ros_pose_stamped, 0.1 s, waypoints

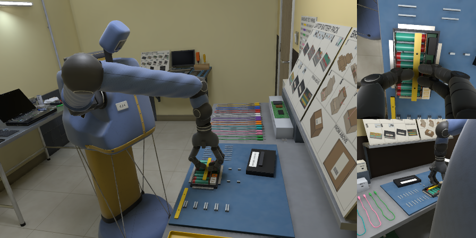R 698 -79 843, 1 0 -100, 91 40 1, 7, tips 0 -17 159, 15 13 160, -15 13 160. Base. Camera 1243 -868 1454, -61 71 -36, 78 62 -10
pose: {position: {x: 0.6984, y: -0.0790, z: 0.8430}, orientation: {x: 0.546, y: 0.838, z: 0.004, w: 0.005}}
gripper: {position: 0.0067}
thumb: {thumb_x: 0.0000, thumb_y: -0.0166, thumb_z: 0.1587}
index: {index_x: 0.0152, index_y: 0.0127, index_z: 0.1600}
middle: {middle_x: -0.0152, middle_y: 0.0126, middle_z: 0.1603}
base: {forward: 0.0000, left: 0.0000, turn_left: 0.000}

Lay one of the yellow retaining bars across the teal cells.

pose: {position: {x: 0.6993, y: -0.0788, z: 0.8387}, orientation: {x: 0.543, y: 0.840, z: 0.006, w: 0.004}}
gripper: {position: 0.0000}
thumb: {thumb_x: 0.0000, thumb_y: -0.0116, thumb_z: 0.1556}
index: {index_x: 0.0152, index_y: 0.0088, index_z: 0.1579}
middle: {middle_x: -0.0152, middle_y: 0.0088, middle_z: 0.1581}
base: {forward: -0.0001, left: 0.0001, turn_left: 0.000}
